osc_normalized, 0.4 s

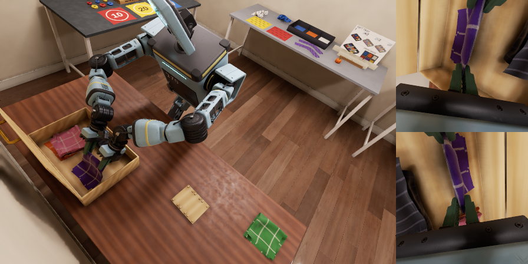R 673 -29 84, 59 9 -81, 81 2 59, 13. L 672 80 84, 59 -9 -80, -81 -1 -59, 4. Base. Camera 864 605 1005, -57 -30 -76, -64 74 19

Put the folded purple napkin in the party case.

[-0.035, 0.002, -0.057, -0.006, 0.075, -0.003, 0.89, -0.037, -0.001, -0.053, 0.000, 0.076, -0.002, 1.00, 0.000, 0.000, 0.000]
